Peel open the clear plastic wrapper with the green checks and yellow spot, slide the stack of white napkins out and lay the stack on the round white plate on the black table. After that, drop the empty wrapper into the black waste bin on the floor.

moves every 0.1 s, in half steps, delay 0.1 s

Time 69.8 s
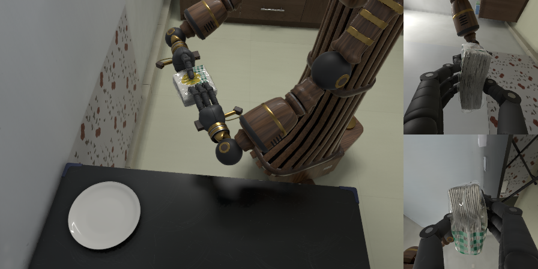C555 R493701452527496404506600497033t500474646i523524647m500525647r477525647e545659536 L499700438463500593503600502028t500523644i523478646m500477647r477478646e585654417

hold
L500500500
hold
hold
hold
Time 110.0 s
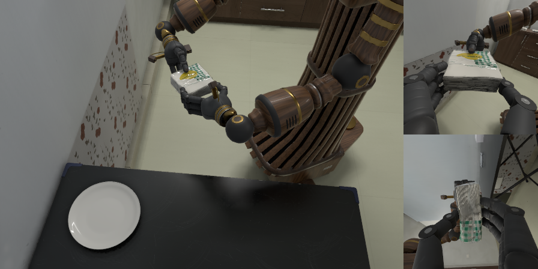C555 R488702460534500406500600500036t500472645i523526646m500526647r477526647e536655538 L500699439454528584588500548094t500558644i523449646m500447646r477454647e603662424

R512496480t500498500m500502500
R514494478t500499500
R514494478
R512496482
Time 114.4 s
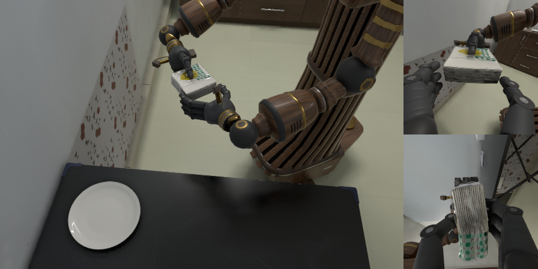C555 R492701453534500406500600501029t500477644i523523646m500523646r477523646e541656535 L502699435454528584588500548114t500567645i523435647m500435647r477435647e605662421

L506500489499502506500t500496500i500504500m500504500r500504500
L510500480496502511500t500488500i500512500m500512500r500512500
L510500482494502519500i500512500m500512500r500512500
L509500487491504527500t500491500i500512500m500512500r500512500
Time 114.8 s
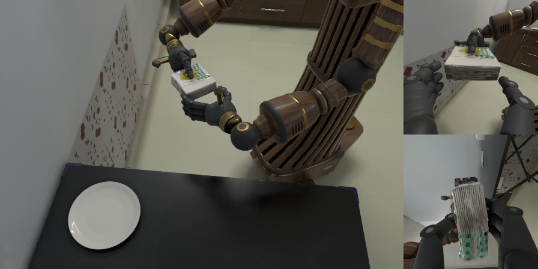C555 R492701453534500406500600501029t500477644i523523646m500523646r477523646e541656535 L503699432453527584588506547101t500560645i523443647m500442647r477443647e606662419

L508500491488506532500t500494500i500512500m500512500r500512500
L505500495487506534500t500495500i500512500m500512500r500512500
L502500498490504533500t500494500i500512500m500512500r500512500
L502500498490504533500t500492500i500512500m500512500r500512500
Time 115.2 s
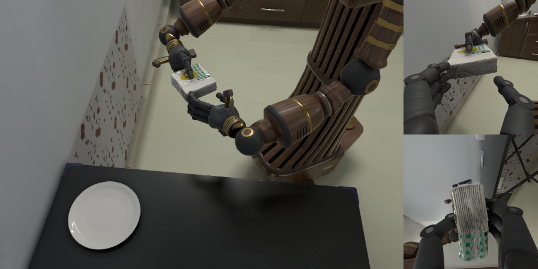C555 R492701453534500406500600501029t500477644i523523646m500523646r477523646e541656535 L504699430451523584586528543082t500554645i523455647m500455647r477455647e607662418

L502500498488506532500t500490500i500505500m500505500r500505500
L502500500488506532500t500490500i500505500m500505500r500505500
L500500500487506534500t500490500i500503500m500503500r500503500
L500500500487506534500t500490500m500503500
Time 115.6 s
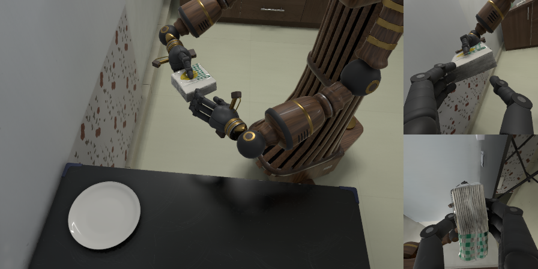C555 R492701453534500406500600501029t500477644i523523646m500523646r477523646e541656535 L505699430449518584577552536064t500545645i523464647m500464647r477464647e608662418

L500500500490506533500t500497500i500503500m500503500r500503500
L502500500490506533500t500498500i500501500m500501500r500501500
L502500500487504534500t500497500i500501500m500502500r500501500
L500500500488504532500t500492498i500503499m500504499r500503499
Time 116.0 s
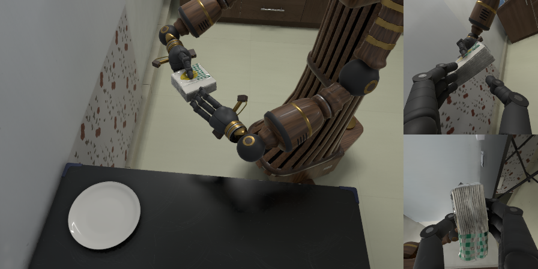C555 R492701453534500406500600501029t500477644i523523646m500523646r477523646e541656535 L505699430449512585563573527054t500538645i523467647m500467647r477467647e606662418

L500500502488506532500t500498500i500501500m500501500r500501500
L500500502488506532500t500499500i500499500m500499500r500499500
L500500502488506532500
L500500502487506534500
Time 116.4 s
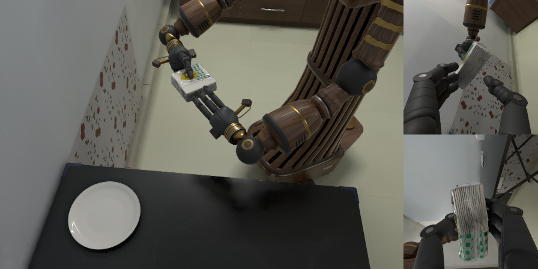C555 R492701453534500406500600501029t500477644i523523646m500523646r477523646e541656535 L505699430449508586543589517049t500535645i523468646m500469647r477468646e604661417

L500500502489506535500
L499500504490506533500
L499500506488504532500
L497500506488504532500
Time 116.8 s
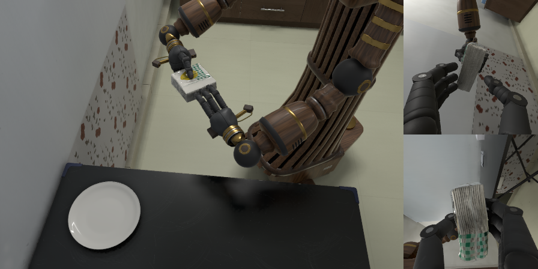C555 R492701453534500406500600501029t500477644i523523646m500523646r477523646e541656535 L504699431452502588516599506050t500535645i523467646m500468647r477467646e600660417

L499500506491504523500
L497498506495504515500
hold
hold
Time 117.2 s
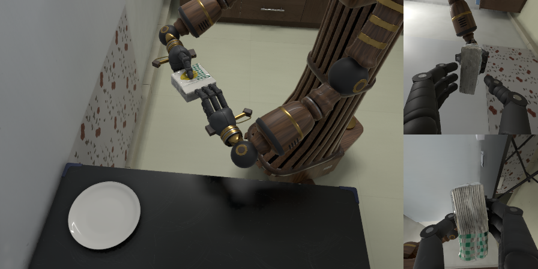C555 R492701453534500406500600501029t500477644i523523646m500523646r477523646e541656535 L504699432454500589501600501050t500535645i523467646m500468647r477467646e597659417

hold
L502500500
hold
L502500500
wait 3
L502494502491498496500t500495500i500505500m500504500r500505500
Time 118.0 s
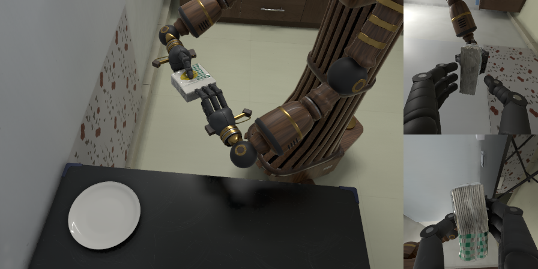C555 R492701453534500406500600501029t500477644i523523646m500523646r477523646e541656535 L504699432454500589500600500050t500535645i523467646m500468647r477467646e597659417

L501490506483498493500
L501490506482498490500t500499500i500501500m500501500r500501500
L498490508483500491500t500494499i500502500m500503500r500502500
L496494511491500494500t500498500i500501500m500501500r500501500
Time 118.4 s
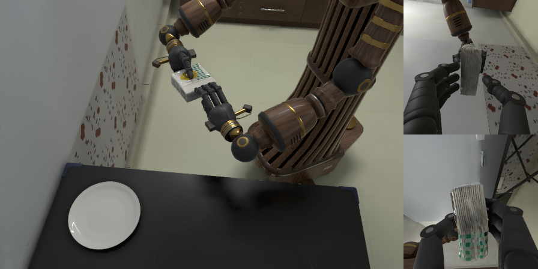C555 R492701453534500406500600501029t500477644i523523646m500523646r477522646e540656535 L504698433454511588505599490044t500532645i523471646m500470647r477471646e602661418

L493500515t500493499i500504500m500504500r500504500
L493502517500500500500t500500501i500501500m500501500r500501500
L492500519t500501500
L491500517i500499500m500499500r500499500
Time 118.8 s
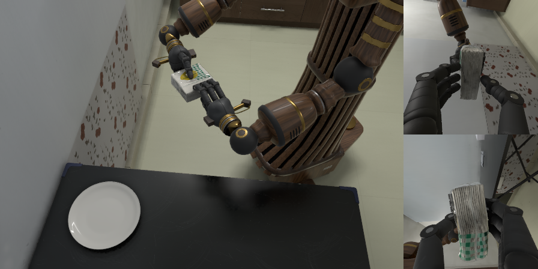C555 R492701453534500406500600501029t500477644i523523646m500523646r477523646e540656535 L503698436454516587508599486037t500528645i523473646m500473647r477473646e603662421

L493502515
L494500511
L497500507
L497500504
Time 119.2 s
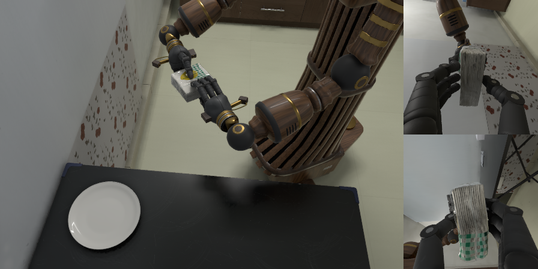C555 R492701453534500406500600501029t500477644i523523646m500523646r477523646e541656535 L501698439454516587508599486040t500530645i523472646m500472647r477472646e602662423

L500500502
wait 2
Lt500499500i500501500m500502500r500501500
Lt500495500i500505500m500505500r500505500
hold
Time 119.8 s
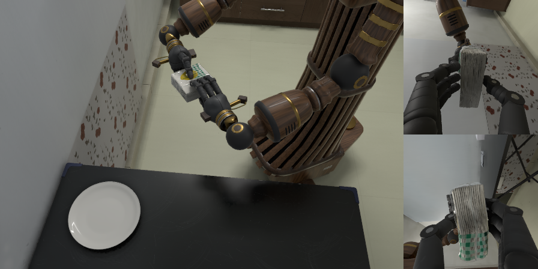C555 R492701453534500406500600501029t500477644i523523646m500523646r477522646e541656535 L501698440454516587508599486038t500529645i523473646m500474647r477473646e601662423

Ri500493499 Li500505500m500505500r500505500
Lt500495500i500505500m500505500r500505500
Li500505500m500505500r500505500
Lt500497499i500502499m500502499r500502499
Lt500490497i500505498m500506498r500505498
Lt500483494i500509497m500509497r500509497
Lt500480493i500510497m500511497r500510497
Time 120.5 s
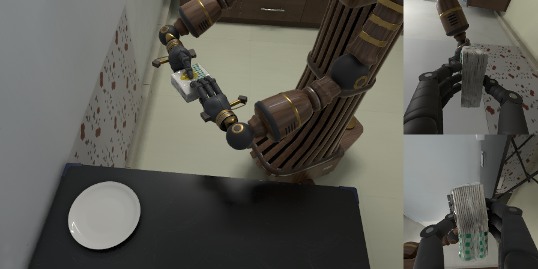C555 R492701453534501406500600501029t500477644i523523646m500523646r477523646e541656535 L501698440454516587508599486032t500526645i523477646m500477647r477477646e601662423

hold
Lt500484495
hold
Li500509498
Lr500509498
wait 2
Rt500512496m500493499
R500498502t500510497i500494499m500494499r500493499
R497498506t500509497i500495499m500495499r500494499
R497498507t500508498
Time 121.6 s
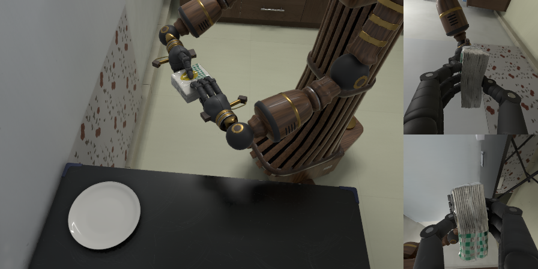C555 R492701453534501406500600501029t500477644i523523646m500524646r477523647e541656535 L501698440454516587508599486027t500522644i523479646m500478646r477479646e601662423

R496500511i500495499
R493502513t500508498i500496499m500495499r500494499 Li500509497
R491502517t500508498
R490502518 Lt500484494
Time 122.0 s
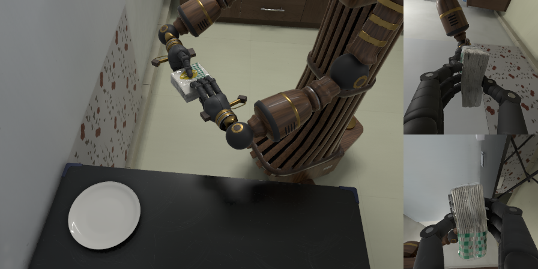C555 R492701454534500406500600500031t500475645i523523647m500524647r477523647e540656536 L500698440454516587508599486027t500523644i523479646m500478646r477479646e601662423

R490502518 Lm500510497
R490502520
R490502518
R491502517
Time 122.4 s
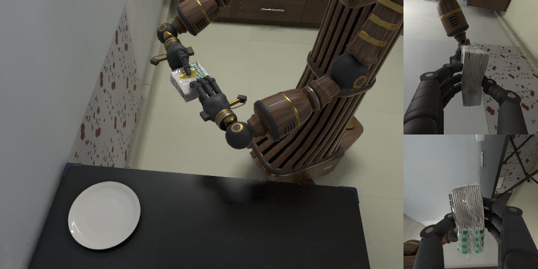C555 R490701457535500406500600500031t500475646i523523647m500524647r477523647e538656537 L500699441454516587508599486027t500523644i523479646m500479646r477479647e601662424

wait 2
R496500509
Lt500485494
Rt500508497m500496499
R494500511t500507498r500496499
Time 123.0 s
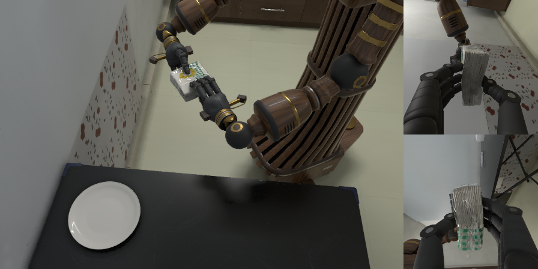C555 R490701458535500406500600500031t500474646i523523647m500524647r477522647e537655537 L500699441454515587508599487027t500523644i523479646m500479646r477479647e601662424

R493498513i500497499
R493500515t500507498
R493502517m500497499
R491502517t500506498
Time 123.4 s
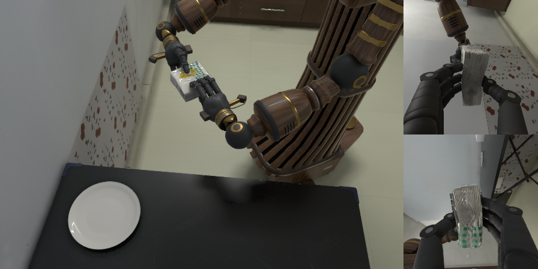C555 R489701459535500406500600500032t500474646i523524647m500524647r477523648e537655538 L500698441454515587508599487027t500523644i523479646m500479646r477479647e601662424

R493502515r500496498
hold
R497500507
Rr500497499
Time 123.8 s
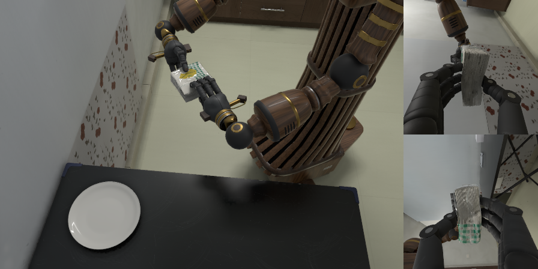C555 R488702461534500406500600500033t500474646i523524647m500524647r477523647e536655539 L500699440454516587508599486027t500523644i523479646m500479646r477479646e601662423

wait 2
Rt500509498i500495499m500495499r500495499
Rt500516495i500492498m500491498r500491498
Rt500524491i500488496m500487496r500487496
Rt500524490i500488496m500487496r500487496
R499498504t500523490i500488496
Rt500522491m500488496r500488496
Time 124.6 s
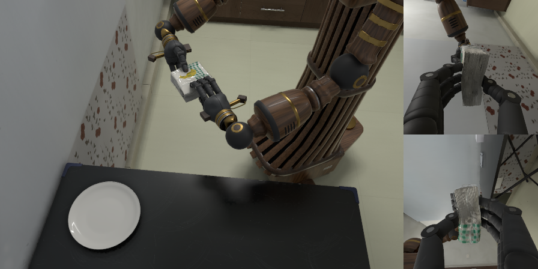C555 R488701460534500406500600500026t500478644i523521646m500522646r477520647e536655539 L500698440454516587508599487027t500523644i523479646m500479646r477479647e601662423

R499500504
R499500504
hold
R499500504
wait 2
R500500500 Lt500484494
hold
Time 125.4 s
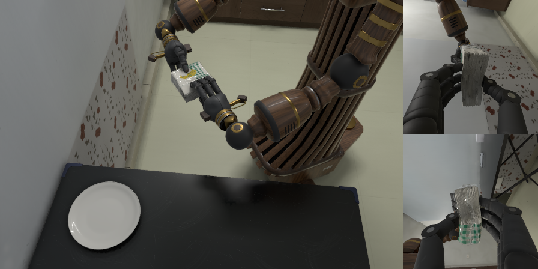C555 R488701460534500406500600500025t500479644i523521646m500522646r477520647e537655538 L500698440454515587508599487027t500523644i523479646m500479646r477479646e601662423

hold
Li500509498
hold
Rt500518493i500490498m500489497r500490497
Rt500509497i500496499m500495499r500496499
Rt500498500i500502500m500502500r500503500 Lt500485495
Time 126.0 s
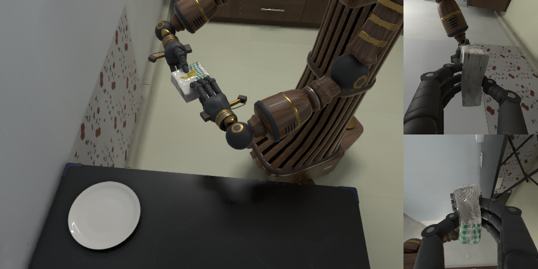C555 R488701460534500406500600500026t500479644i523521646m500522646r477520647e537655538 L500698440454516587508599486027t500523644i523479647m500479646r477479646e601662423

Rt500494500i500504500m500504500r500506500
Rt500495500i500504500
Rr500503500
R499498504502500500500r500501500 Lm500509498
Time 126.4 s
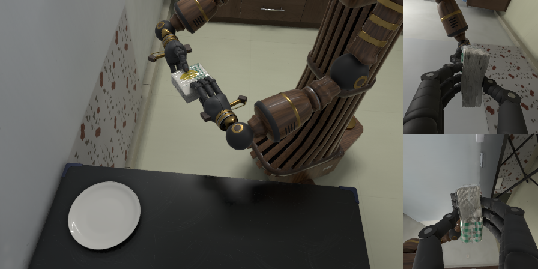C555 R488701460534500406500600500036t500472645i523526647m500527647r477526647e536655538 L501699440454516587508599486026t500523644i523479646m500479646r477480646e601662423

R499496504507498503500t500500499i500499500 Lt500486495i500508498
R501496506511496506500t500501500i500499500r500499500
R501496504513496507500
R502494502513496505500
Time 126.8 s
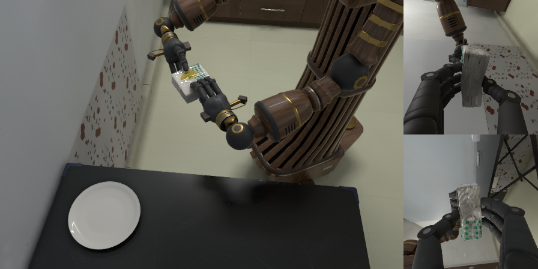C555 R488701461536507407497600506037t500472645i523527647m500527647r477527647e538656540 L501698440454516587508599486026t500523644i523479647m500479647r477480646e601662423

R502494500513496505500
R502496502513494505500m500499500
R500496502511494504500r500499499 Lr500507498
R500496500509496504500 Lt500487496
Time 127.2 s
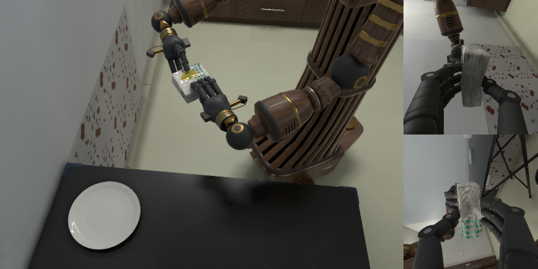C555 R488701461539518410493598517037t500472645i523527647m500527647r477527647e540657541 L501698440454516587508599486026t500523644i523479647m500479647r477480646e601662423

hold
Rr500499500 Li500507498
hold
R500498502m500498499
Rr500498500 Lm500508498
hold
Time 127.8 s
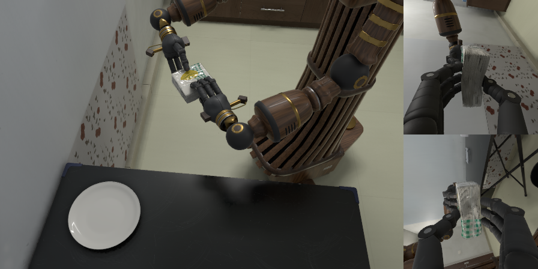C555 R488700461540521411492598519036t500472645i523527647m500526646r477526647e541657541 L501698440454516587508599486027t500523645i523479647m500479647r477480646e601662423

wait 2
R500494502509498506500t500505500i500495500m500495500r500494500 Lt500487496
R500490502518496510500r500495500
R502488500521498508500t500506500i500495500r500494500
R505490497521500508500t500503500i500494500m500495500r500494500
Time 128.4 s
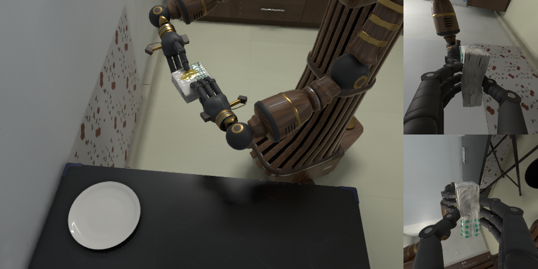C555 R488699462540528413488596526033t500473645i523524647m500524647r477524647e542658541 L501698440454516587508599486027t500523645i523479647m500479647r477480646e601662423

R505490495519500508500t500501499i500494499m500494499r500493499
R505492493517498507500i500493499m500494500r500492499
R505492493515498507500i500493499m500494500r500492499 Lt500487496
R503490493515500507500m500494500r500492499
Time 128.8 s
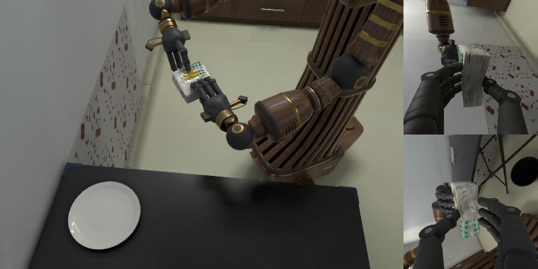C555 R489698461538545419481590540032t500472645i523521647m500521647r477521648e546659539 L501698440454516587508599486027t500524645i523480646m500479647r477480646e601662423

R503490494515500507500t500501500i500494500m500493499r500492499
R503492496515500507500i500493500m500492499r500497499
R503492496513500507500i500493499m500492499
R500494498511500506500i500491499m500492499
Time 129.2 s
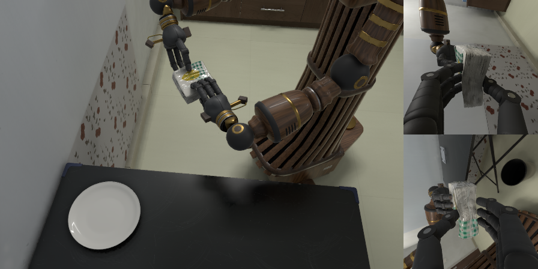C555 R489696461535554424477584549030t500470646i523519648m500518648r477518648e548660537 L501698439454515587508599486027t500524645i523480646m500479647r477480646e601662423

R500494500511500504500t500502499i500491498m500496498
R502496500509500504500
Rt500507498i500495498m500494498r500494498
R502498498502498500500t500516496i500491496m500489497r500490497
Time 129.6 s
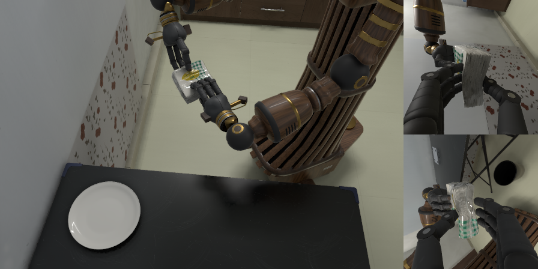C555 R489696461533562429474578556030t500468645i523515648m500517647r477519648e549660535 L501698440454515587508599487027t500524645i523480646m500480647r477481646e601662423

Rt500524492i500487494m500485495r500486495 Lm500507498
R500500498500500500500t500525491i500486494m500485494r500486494 Lr500505499
Rt500523492r500488495 Lt500487496
hold
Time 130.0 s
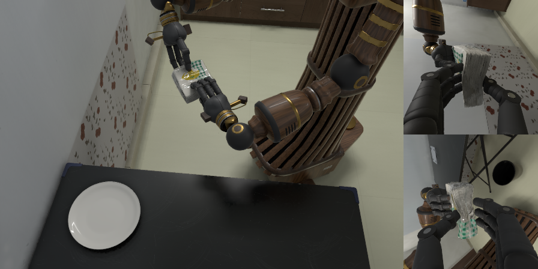C555 R489695461533563429474578557023t500473644i523513647m500514647r477515647e549660535 L501698440454515587508599487027t500524645i523480646m500480647r477481646e601662423

Rr500489496
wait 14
Rt500518494i500490496m500489496r500492497 Lt500482494i500508498m500509498r500508498
R502500502t500509498i500501499m500500498r500501499 Lt500481493i500509498m500510497r500509498
R499502504t500500501i500511500m500510499r500510500
R497504507t500497501i500513500m500512499r500511500 Lt500481493m500510497
R493502513t500497501i500511499m500510499r500509499 Li500509497r500509497
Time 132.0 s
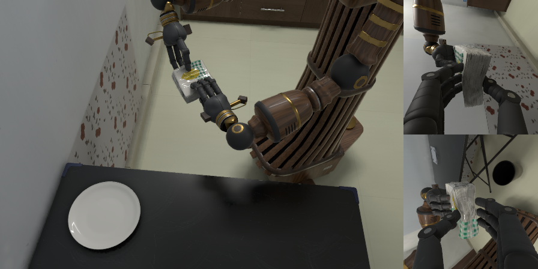C555 R489696461533562429474578557028t500473644i523519647m500520647r477520647e549660535 L501698440454515587508599487026t500524645i523481646m500480647r477481646e601662423

R493500517i500507499r500506499 Lt500481493
R493498517i500502500m500502500r500502500 Lm500511497
R493496517m500499500
R494496509
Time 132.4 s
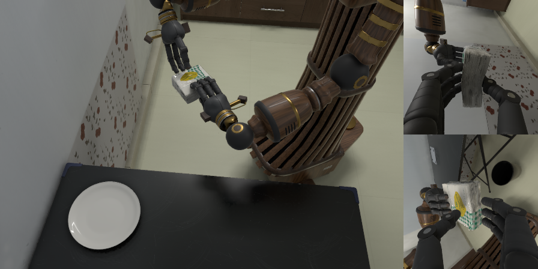C555 R487696465533562429474578557040t500471645i523529646m500529646r477529646e547660538 L501698440454516587508599486025t500523645i523481646m500480647r477481646e601662423

Ri500499500r500499500
R500498500
hold
hold
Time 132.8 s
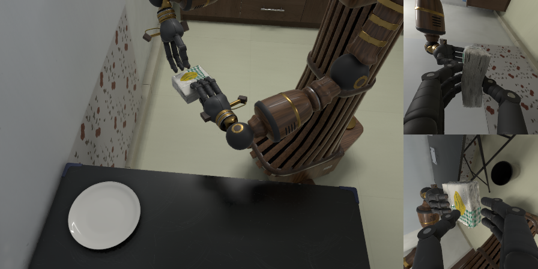C555 R486696465533562429474578557039t500471645i523528647m500527646r477528646e547660539 L501698440454516587508599486025t500523645i523481646m500480647r477481646e601662423

hold
hold
L500498500
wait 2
R499498504t500506500i500495500m500492500r500492500
R498498508m500491500r500490500
R497498506i500495500m500496500r500495500
Rt500506500i500495500m500496500r500495500
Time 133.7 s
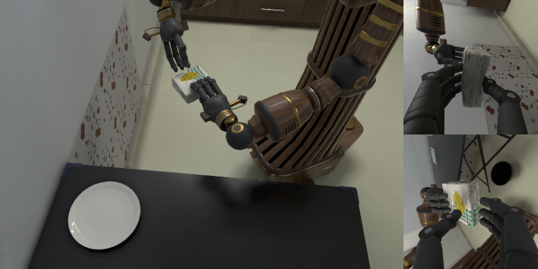C555 R486695466533562429474578557030t500474645i523525647m500522646r477523647e546660539 L501698440454516587508599486025t500523645i523481646m500480647r477481646e601662423

R500500502i500495500
Rt500504499i500498500m500498500r500498500
Rt500509497i500495499m500495499r500495499
Rt500503499i500499500m500499500r500499500
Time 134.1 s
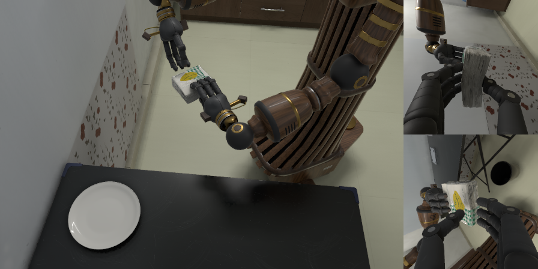C555 R486696467533562429474578557022t500479645i523520647m500519646r477518647e546660540 L501698440454516587508599486025t500523645i523481646m500480647r477481646e601662423

Rt500506498i500496499m500498499r500497499
Rt500497501i500500501m500501500r500502500
R502498498
R505500495504500503500m500501501r500502501
R510502492507498503500m500501501
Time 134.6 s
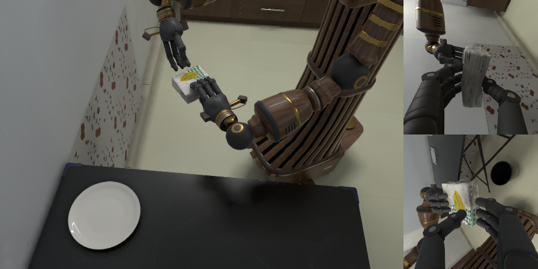C555 R486696466532563430473577557018t500481644i523518647m500517646r477518646e547660539 L501698440454516587508599486025t500523645i523481646m500480647r477481646e601662423

R512504490509498504500
R511504488509498504500i500500499
R511504488509498504500
R511504488507498503500
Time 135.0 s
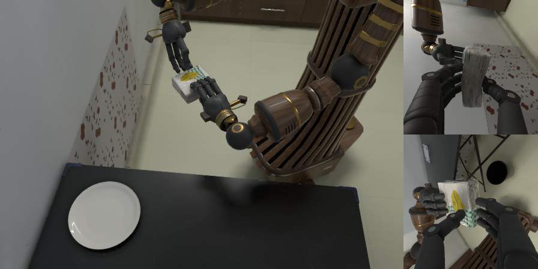C555 R488697464532568434470573562019t500481644i523518647m500518647r477518647e548660536 L501698440454516587508599486025t500523645i523481646m500480647r477481646e601662423

R510506490
R508508491502500500500
R505508493
R503506494
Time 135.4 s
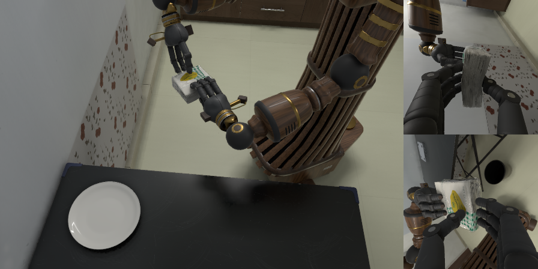C555 R490698462531571437469571564020t500481644i523518646m500518647r477518647e550660533 L501698440454516587508599486025t500523645i523481646m500480647r477481646e601662423

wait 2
L500498502
Rt500499501
Rt500503501i500497501m500496500r500495500
R503498496t500504500i500496500m500495500r500494500
R503500494t500505500i500495500m500495500
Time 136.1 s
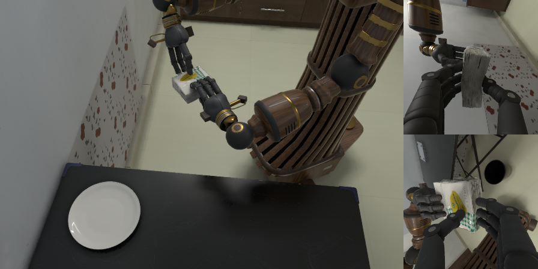C555 R490699462531571437469571564019t500481645i523518647m500518647r477518647e551660532 L500698440454516587508599486025t500523645i523481646m500480647r477481646e601662423

R503500494t500506500i500494500m500494500r500493499
Rt500506500m500494500r500492499
Rt500507500i500494500m500493500
Rt500502499i500493499m500492499r500497499
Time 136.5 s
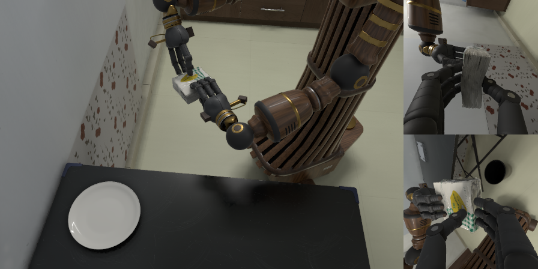C555 R490699461531571437469571564012t500484646i523514648m500514648r477515648e551660532 L501698440454516587508599486025t500522645i523481646m500480647r477481646e601662423

Ri500492499m500491499
Ri500492498m500495498
Ri500492499
R502500498i500492499
Rt500507498i500495498m500494498r500495499
Rt500515493i500491495m500490496r500491496
Rt500523489i500488493m500486494r500487494
